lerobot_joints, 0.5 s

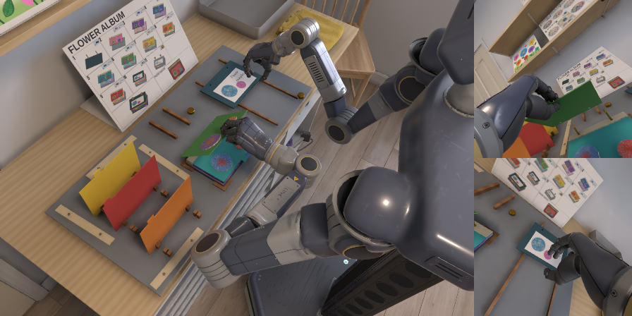R joints 15 27 -3 104 8 -94 -7, 520 -263 129, 0 1 -100, 100 -1 0, 30, tips 15 24 124, 24 69 126, 6 69 126, -10 40 66, -21 40 59. L joints 28 48 -118 115 -50 -99 92, 451 21 180, 81 0 -58, -58 1 -81, 0, tips 15 -41 124, 24 -51 126, 6 -51 125, -10 -43 56, -22 -42 51. Torso joints 601. Base. Camera 161 547 941, 24 -51 -83, -85 -53 7
{"right_j1.pos": 14.6, "right_j2.pos": 26.9, "right_j3.pos": -3.3, "right_j4.pos": 104.2, "right_j5.pos": 8.2, "right_j6.pos": -94.3, "right_j7.pos": -7.2, "right_grip.pos": 31, "right_thumb_x.pos": 15.1, "right_thumb_y.pos": 24.2, "right_thumb_z.pos": 124.3, "right_index_x.pos": 24.0, "right_index_y.pos": 68.9, "right_index_z.pos": 125.6, "right_middle_x.pos": 6.1, "right_middle_y.pos": 69.0, "right_middle_z.pos": 125.7, "right_ring_x.pos": -9.5, "right_ring_y.pos": 40.0, "right_ring_z.pos": 66.0, "right_little_x.pos": -21.0, "right_little_y.pos": 39.5, "right_little_z.pos": 59.4, "left_j1.pos": 28.0, "left_j2.pos": 48.0, "left_j3.pos": -118.4, "left_j4.pos": 114.8, "left_j5.pos": -50.2, "left_j6.pos": -98.5, "left_j7.pos": 92.1, "left_grip.pos": 0, "left_thumb_x.pos": 15.0, "left_thumb_y.pos": -40.8, "left_thumb_z.pos": 123.7, "left_index_x.pos": 23.8, "left_index_y.pos": -51.0, "left_index_z.pos": 125.6, "left_middle_x.pos": 5.6, "left_middle_y.pos": -51.4, "left_middle_z.pos": 125.1, "left_ring_x.pos": -10.4, "left_ring_y.pos": -42.8, "left_ring_z.pos": 56.1, "left_little_x.pos": -21.9, "left_little_y.pos": -41.8, "left_little_z.pos": 51.2, "t1.pos": 600.6, "forward.pos": 0.0, "left.pos": 0.0, "turn_left.pos": 0.0}

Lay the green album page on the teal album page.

{"right_j1.pos": 14.5, "right_j2.pos": 26.9, "right_j3.pos": -3.3, "right_j4.pos": 104.2, "right_j5.pos": 8.1, "right_j6.pos": -94.2, "right_j7.pos": -7.1, "right_grip.pos": 31, "right_thumb_x.pos": 15.3, "right_thumb_y.pos": 24.6, "right_thumb_z.pos": 124.2, "right_index_x.pos": 24.0, "right_index_y.pos": 69.0, "right_index_z.pos": 125.6, "right_middle_x.pos": 6.0, "right_middle_y.pos": 69.1, "right_middle_z.pos": 125.6, "right_ring_x.pos": -9.6, "right_ring_y.pos": 40.4, "right_ring_z.pos": 65.3, "right_little_x.pos": -20.8, "right_little_y.pos": 39.6, "right_little_z.pos": 59.5, "left_j1.pos": 28.0, "left_j2.pos": 33.8, "left_j3.pos": -125.2, "left_j4.pos": 91.9, "left_j5.pos": -82.4, "left_j6.pos": -99.2, "left_j7.pos": 105.0, "left_grip.pos": 0, "left_thumb_x.pos": 20.3, "left_thumb_y.pos": -77.4, "left_thumb_z.pos": 102.6, "left_index_x.pos": 17.6, "left_index_y.pos": -29.8, "left_index_z.pos": 114.6, "left_middle_x.pos": 4.6, "left_middle_y.pos": -33.1, "left_middle_z.pos": 113.3, "left_ring_x.pos": -10.7, "left_ring_y.pos": -43.1, "left_ring_z.pos": 56.0, "left_little_x.pos": -21.3, "left_little_y.pos": -41.4, "left_little_z.pos": 51.4, "t1.pos": 600.3, "forward.pos": 0.0, "left.pos": 0.0, "turn_left.pos": 0.0}
